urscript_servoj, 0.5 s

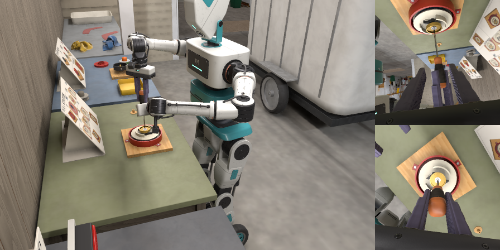R joints 101 13 -80 88 -79 102 -139, 435 -9 1096, 0 0 -100, 59 -81 0, 29. L joints 89 57 -88 90 149 -71 102, 458 121 1105, -16 -87 -47, 98 -18 0, 48. Torso joints 400. Base. Camera 885 1314 1745, -40 -77 -50, -89 46 0
servoj([1.7677, 0.2201, -1.4046, 1.5291, -1.3852, 1.7853, -2.4254]) # right
rq_move(198) # right
servoj([1.5570, 0.9958, -1.5428, 1.5671, 2.6044, -1.2336, 1.7797]) # left
rq_move(159) # left
set_torso([0.400])
set_base([0.000, 0.000, 0.0000])

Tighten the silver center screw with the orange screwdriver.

servoj([1.7545, 0.2242, -1.4124, 1.5401, -1.3955, 1.7737, -2.4210]) # right
rq_move(255) # right
servoj([1.5567, 0.9951, -1.5429, 1.5656, 2.6046, -1.2342, 1.7792]) # left
